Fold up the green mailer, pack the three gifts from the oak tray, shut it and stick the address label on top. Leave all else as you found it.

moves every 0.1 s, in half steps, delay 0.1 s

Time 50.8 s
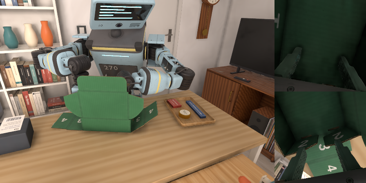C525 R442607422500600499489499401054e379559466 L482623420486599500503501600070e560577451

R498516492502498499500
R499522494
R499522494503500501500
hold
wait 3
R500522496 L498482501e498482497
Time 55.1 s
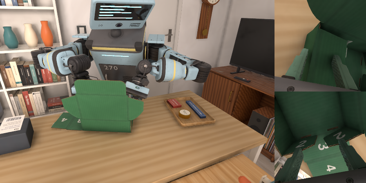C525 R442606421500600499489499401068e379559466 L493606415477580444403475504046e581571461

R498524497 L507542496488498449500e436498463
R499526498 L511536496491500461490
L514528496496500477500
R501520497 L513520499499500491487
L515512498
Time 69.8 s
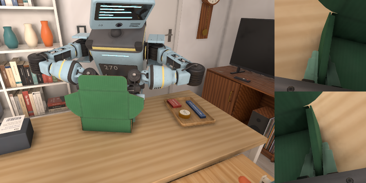C525 R443619417498578437400501504009e370567471 L497619415498578438400500503009e575574458

R495510496e498500501
R495508496
hold
R497508495
hold
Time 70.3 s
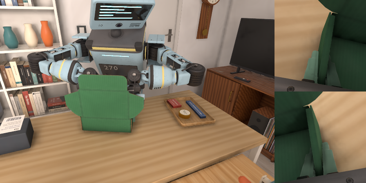C525 R443619417498578437400500504009e370566471 L497618415498578437400500503009e575574458

R497506495496500500519
R499496494
R500484496
R501464506
R501448518
R501436521e490460503
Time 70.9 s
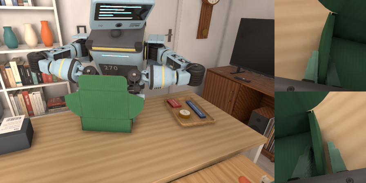C525 R443614418498577436400500504028e370564471 L497619415498578438400500503009e575574458

R500436516501500497472e493458504
R496458509509498488500
R492484502516494476500
R487498498519494470500
R487498498520494467500
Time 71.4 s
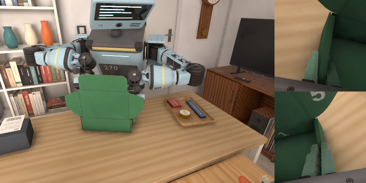C525 R442601422506580440400510502000e364558474 L497619415498578438400500503009e575574458

R485496497528492458500
R481494495534490447500
R476492491532486444500
R474494487528482446500
R473494481527478447500
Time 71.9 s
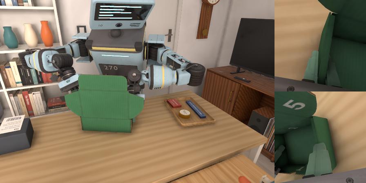C525 R437600421546581465413550502000e350566485 L497619415498578438400500504009e575574458

R471494475525476448500
R470496469523474449500
R470496462520476451500
R476496447514482469500
R479498433508486490500
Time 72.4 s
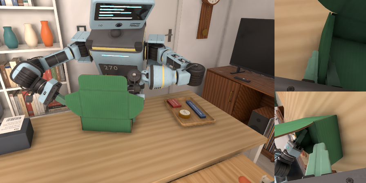C525 R429598414584554495446584502000e352579486 L497619415498578438400500503009e575574458

R499500436504492500500
R522502443
R539502463e544482469
R547500489
R535502516497506502500
